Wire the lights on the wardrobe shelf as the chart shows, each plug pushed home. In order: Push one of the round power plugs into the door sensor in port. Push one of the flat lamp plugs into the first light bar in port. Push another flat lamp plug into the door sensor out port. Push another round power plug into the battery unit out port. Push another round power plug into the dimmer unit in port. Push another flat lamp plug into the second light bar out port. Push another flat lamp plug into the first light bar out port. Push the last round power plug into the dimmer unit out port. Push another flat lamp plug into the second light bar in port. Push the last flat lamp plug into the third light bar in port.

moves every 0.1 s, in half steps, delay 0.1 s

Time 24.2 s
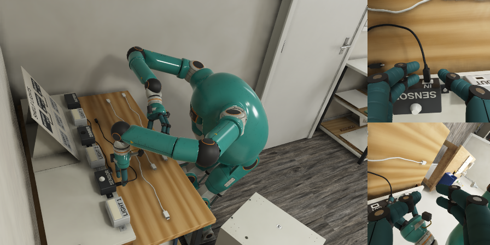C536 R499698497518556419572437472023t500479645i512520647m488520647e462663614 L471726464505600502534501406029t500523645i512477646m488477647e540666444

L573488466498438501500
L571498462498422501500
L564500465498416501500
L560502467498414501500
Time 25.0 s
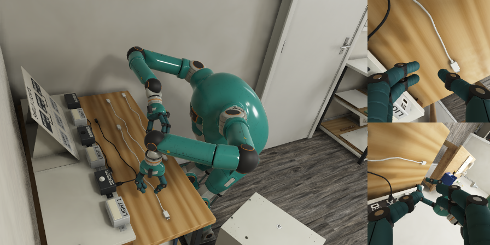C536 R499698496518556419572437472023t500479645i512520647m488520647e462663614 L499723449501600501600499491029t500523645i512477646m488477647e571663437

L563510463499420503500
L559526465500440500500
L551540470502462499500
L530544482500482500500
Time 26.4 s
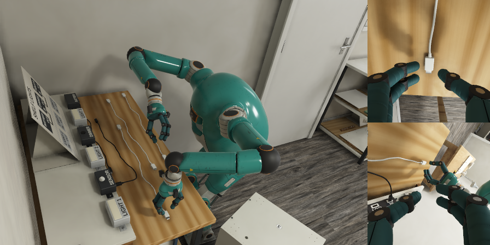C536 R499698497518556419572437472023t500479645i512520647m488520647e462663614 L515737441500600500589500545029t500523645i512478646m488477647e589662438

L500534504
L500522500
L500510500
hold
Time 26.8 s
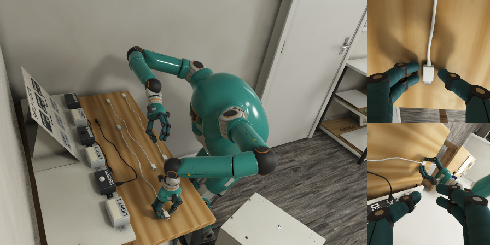C536 R499698496518556419572437472023t500479645i512520647m488520647e462663614 L515745442500600500590500544029t500523645i512478646m488477647e587663437

hold
Lt500496500i500503500m500504500
L498502501498502501500i500504500m500505500
Lt500495500i500504500m500505500
Lt500495500i500504500m500505500
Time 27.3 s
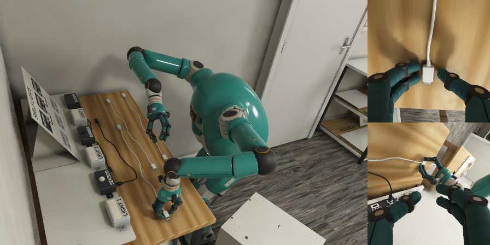C536 R500698497518556419572437472023t500479645i512520647m488520647e462663614 L515745443500600500590500544025t500522645i512479646m488480647e587663437

Lt500495500i500504500m500505500
Lt500495500i500504500m500505500
Lt500495500i500504500m500505500
Lt500500499i500504500m500501500
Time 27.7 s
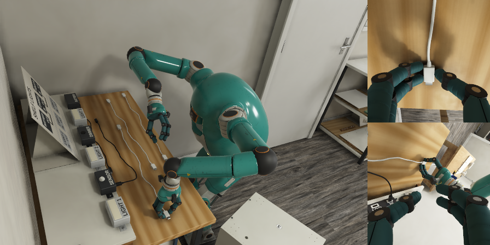C536 R500698497518556419572437472023t500479645i512520647m488520647e462663614 L515745443500600500590500544016t500518646i512484646m488485647e587663437

Lt500490496i500506498m500507497
Lt500473486i500519491m500521490
Lt500459472i500531482m500532481
Lt500458469i500534480m500535479
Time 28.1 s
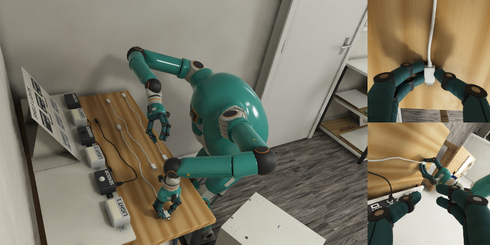C536 R499698497518556419572437472023t500479645i512520647m488520647e462663614 L515745443500600500590500544013t500516645i512486646m488487646e586663437

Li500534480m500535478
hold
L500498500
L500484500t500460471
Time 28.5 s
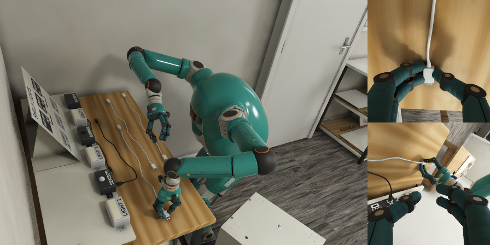C536 R499698497518556419572437472023t500479645i512520647m488520647e462663614 L515745443500600500590500544011t500514644i512486646m488487646e587663437

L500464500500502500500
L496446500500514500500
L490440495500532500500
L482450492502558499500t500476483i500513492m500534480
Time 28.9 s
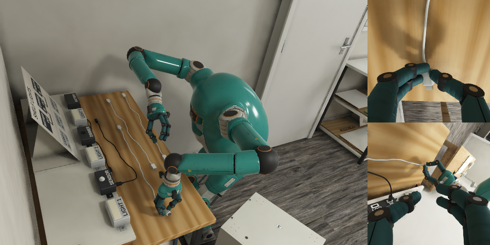C536 R499698497518556419572437472023t500479645i512520647m488520647e462663614 L515738442500600499592500539000t500503639i512501639m488485647e588662437

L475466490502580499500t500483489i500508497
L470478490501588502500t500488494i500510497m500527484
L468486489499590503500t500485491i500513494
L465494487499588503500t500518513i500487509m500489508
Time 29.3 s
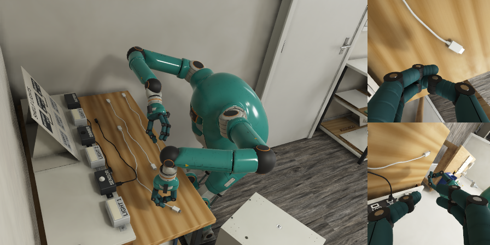C536 R499698496518556419572437472023t500479645i512520647m488520647e462663614 L509729440499600502599501487000t500490633i512506637m488504639e585662437

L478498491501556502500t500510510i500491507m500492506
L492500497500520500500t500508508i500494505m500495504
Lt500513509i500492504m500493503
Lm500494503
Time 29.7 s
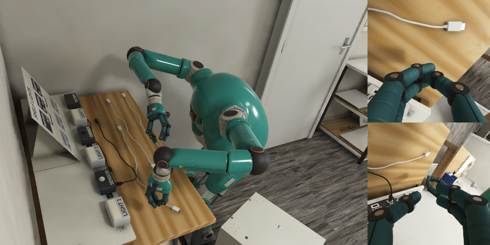C536 R499698496518556419572437472023t500479645i512520647m488520647e462663614 L504728439499600503585502447000t500491637i512502643m488501644e580663436

L500500500500500500500t500514507
L505488502t500517507i500490504m500491503
L510474505t500524507i500482504m500483503
L515462507t500531507i500476504m500476503
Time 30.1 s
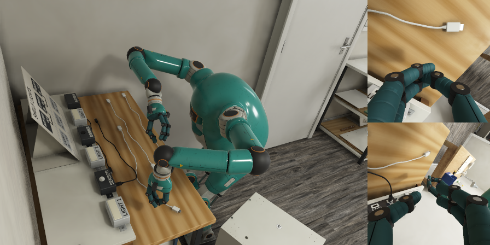C536 R499698496518556419572437472023t500479645i512520647m488520647e462663614 L505727439499600503585502447000t500492637i512502643m488502644e581663436

L516456509t500532508i500474505m500474505
L516460509t500531509i500473507m500473507
L514470508
L506484504i500472509m500472509
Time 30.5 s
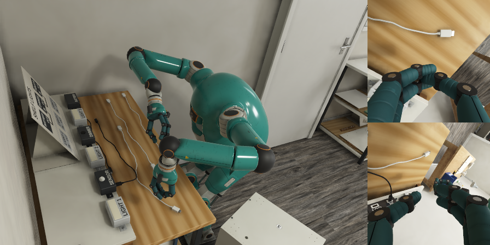C536 R499698497518556419572437472023t500479645i512520647m488520647e462663614 L509718441499600502585502447000t500497634i512503639m488501640e584661437

L502494499t500523507m500483504
Lt500507501m500495500
hold
Lt500499501i500499500
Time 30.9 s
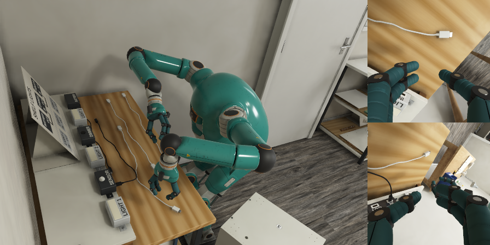C536 R499698496518556419572437472023t500479645i512520647m488520647e462663614 L509716441499600502585502447032t500525644i512476648m488476648e585661437

R499500503t500497500i500503500m500503500 L499502503t500500501i500500499
R492498514500502500500 L492502514500496500500i500501499m500501499
R485496529502504499500 L483500528500490500500t500499501
R479496546504508500500 L474500540500472500500m500501500
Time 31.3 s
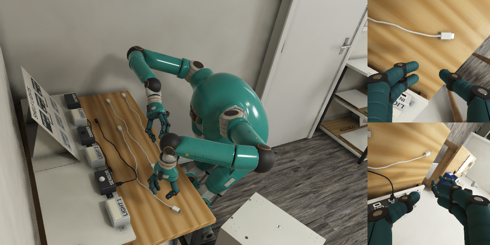C536 R498698499517556419572437471028t500477645i512522647m488522647e462663615 L508717443499600502586502449032t500525645i512476647m488477647e584661437

R472494557507514502500 L469502548501450497500
R469494561507518502500 L467502555501432497500i500501500
R469494561507518502500e506478562 L464502558501422497500
R473494553504512500500e509482552 L463502561500414500500
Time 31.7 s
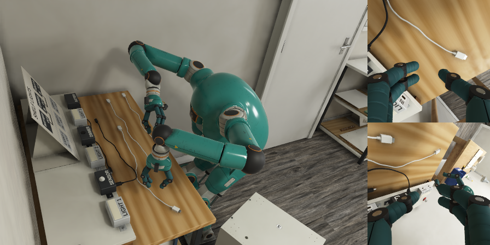C536 R492696511508560420569439461029t500476645i512522647m488522647e462660627 L501717454500600502599501487030t500524646i512477647m488477647e576663436

R481496539503506501500 L463502561500412500500
R489498521 L464502558502418499500e445496508
R497500508502500499500 L465502556502428499500e446496510
L468500552500450500500
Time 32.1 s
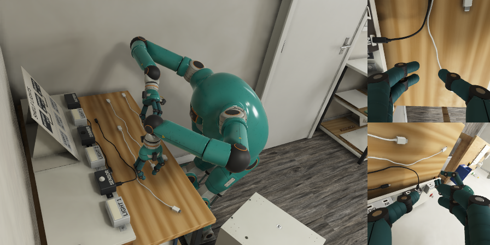C536 R488695518504561421567440457029t500476645i512522647m488522647e463658636 L493717467500600501588500547030t500524646i512477647m488477647e564663437

L474502544500472500500
L485500527500488500500
L495500508500496500500
hold
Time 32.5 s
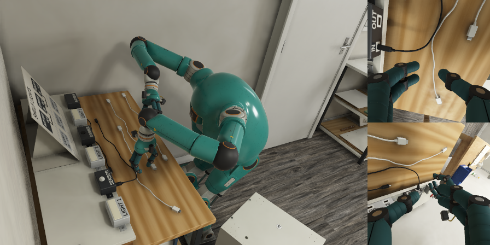C536 R488696518505562421567440457029t500476645i512522647m488522647e463658636 L488718475500600500577500563030t500524646i512477647m488477647e555664439

hold
hold
B501500508
B502499523
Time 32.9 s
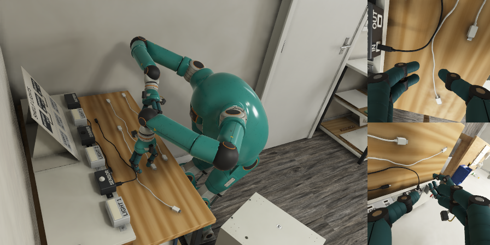C536 R488696518505562421567440457029t500476645i512522647m488522647e463658636 L489718474500600500577500564030t500524646i512477647m488477647e555664439

B504498539
B506497553
B507497562
B507497566
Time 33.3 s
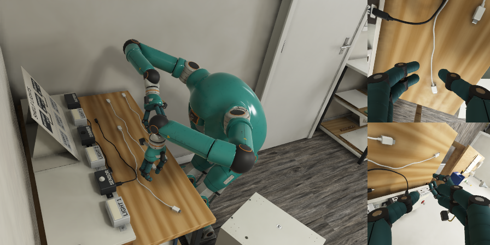C536 R495696507515562423572440466029t500476645i512522647m488522647e456658623 L501718463500600500568500573030t500524646i512477647m488477647e568664437

B507497564
B506497558
B505498547
B504499533
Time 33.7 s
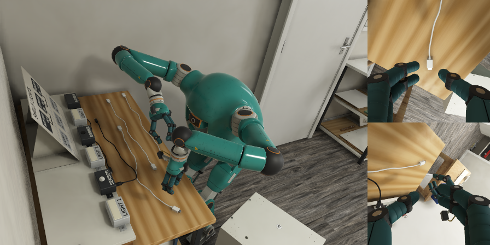C536 R506696492529562427577440480029t500476645i512522647m488522647e446658598 L520718451500600500553500585030t500524646i512477647m488477647e592664438

B502499516
hold
hold
hold
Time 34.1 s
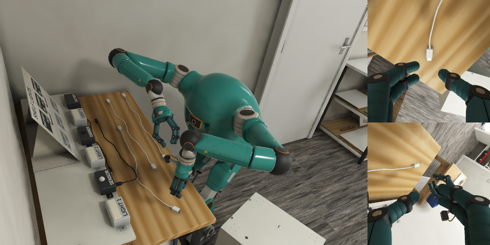C536 R509696489532562428578440483029t500476645i512522647m488522647e444658590 L525718448500600500549500587030t500524646i512477647m488477647e600664439

hold
L499520498
L500540500
L500554500
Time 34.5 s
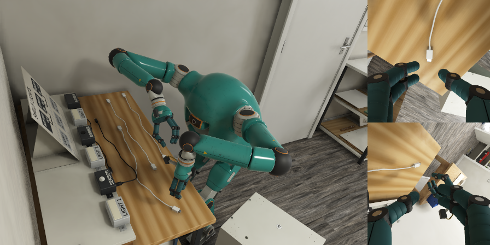C536 R509696489532562428578440483029t500476645i512522647m488522647e444658590 L525721448500600500550500587030t500524646i512477647m488477647e600664439

L497558499
L497550497
L499536498
L500518500
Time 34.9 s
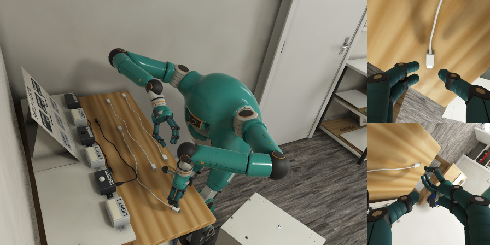C536 R509696489532562428578440483029t500476645i512522647m488522647e444658590 L525732448500600500549500587030t500524646i512477647m488477647e599668438

hold
L500500500
hold
L500504500
L497518503
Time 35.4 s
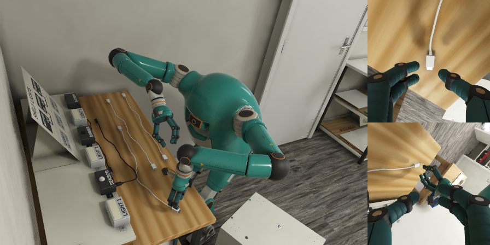C536 R509696489532562428578440483029t500476645i512522647m488522647e444658590 L525733448500600500550500587030t500524646i512477647m488477647e599669438

L496536506
L496544506
L496542506
L497534503
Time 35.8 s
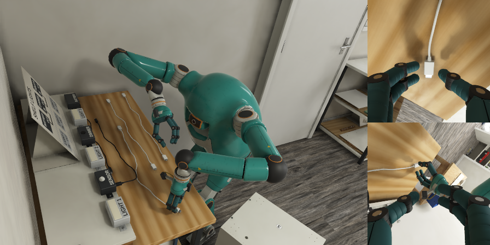C536 R509696489532562428578440483029t500476645i512522647m488522647e444658590 L524741449500600500550500587030t500524646i512477647m488477647e598672437

L498524501
L500512500
hold
Lm500500499
hold
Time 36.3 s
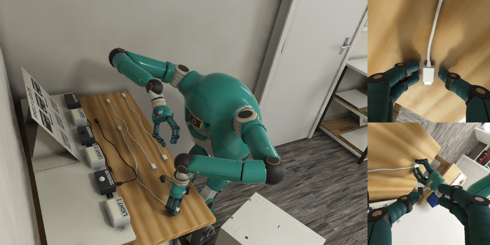C536 R509696489532562428578440483029t500476645i512522647m488522647e444658590 L524745450500600500550500587029t500524645i512477647m488477647e597674437

Lt500496500i500504500m500505500
Lt500496500i500505500
L500502500t500496500i500505500
L499502498t500495500i500505500m500505500
Lt500495500i500505500m500506500
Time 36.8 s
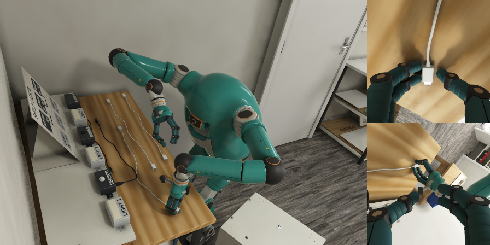C536 R509696489532562428578440483029t500476645i512522647m488522647e444658590 L524745450500600500550500587022t500521645i512482647m488481647e597674437

Li500505500
L500504500t500495500i500505500m500506500
Lt500499500i500501500m500501500
Lt500482492i500513494m500514494
Lt500466480i500526486m500527486
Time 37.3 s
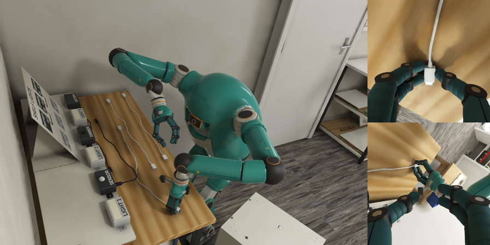C536 R509695489532562428578440483029t500476645i512522647m488522647e444658590 L524745450500600500550500587015t500518646i512486647m488486647e597674437

Lt500457468i500535478m500536478
hold
Lt500459470i500535479
Lt500460471
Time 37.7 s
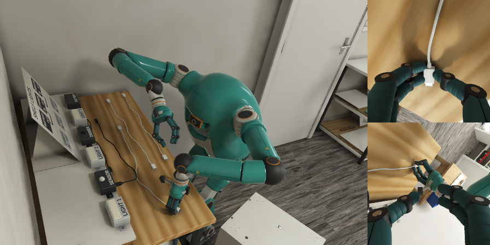C536 R509696489532562428578440483029t500476645i512522647m488522647e444658590 L524745450500600500550500587011t500515644i512487646m488487646e597674437

Li500536478
L500498500
L502484499e499488503
L499464498500502500500t500462474i500534480m500534480e503480503
L495444498500514500500t500466478i500531483m500530483e497480503
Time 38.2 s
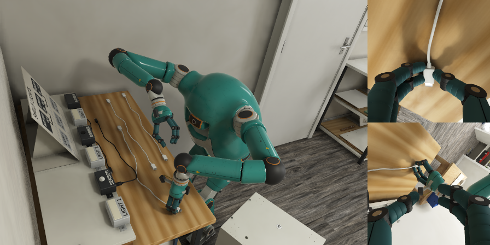C536 R509696489532562428578440483029t500476645i512522647m488522647e444657590 L524744450500600500550500587010t500514644i512487646m488487646e597673437

L490436495502530499500t500471483i500527486m500526486e493484503
L481446490502554499500e485488501
L474466486501576502500e481492501
L469478486501588502500t500468481i500528485m500528485
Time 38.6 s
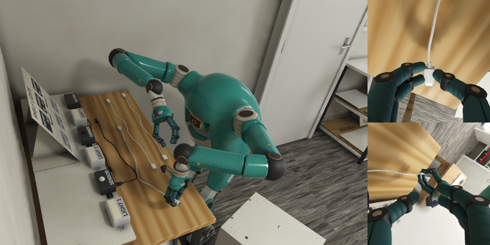C536 R509696489532562428578440483029t500476645i512522647m488522647e444658590 L522732448500600501569499573011t500515644i512487646m488487646e596669438

L470488483501590502500t500465477i500531482m500531482
L470494483499590503500t500462473i500534479m500534480
L468498482499592503500t500460471i500536478m500535478
L468500482499592503500
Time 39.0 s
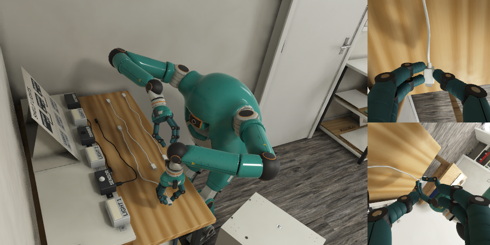C536 R509696489532562428578440483029t500476645i512522647m488522647e444658590 L515728445499600503599501514011t500515644i512487646m488487646e590670438

L468500482500590504500e472508500
L468498484500590504500e473502502
L466498483498592505500e474504504
L460500479498590507500e461508504
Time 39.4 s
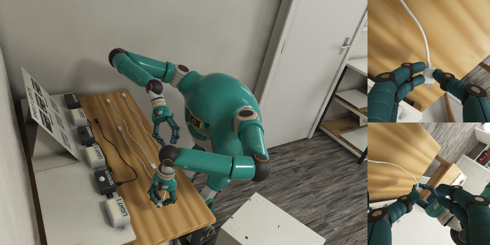C536 R509696489532562428578440483029t500476645i512522647m488522647e444658590 L508728441498600505586504448010t500515644i512487646m488487646e584672438

L452502475498582505500
L442508471499554503500
L437512468499522503500
L449512472498506501500t500464476i500533480m500532481
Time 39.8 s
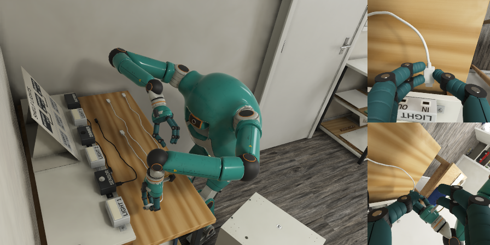C536 R509696489532562428578440483029t500476645i512522647m488522647e444658590 L497729436497600506544507411010t500515644i512487646m488487646e573675439

L465510481t500461472i500536477m500535478
L482506492t500462474i500535479m500534480
L495502498t500466479i500531482m500530483
Lt500471484i500527486m500526487
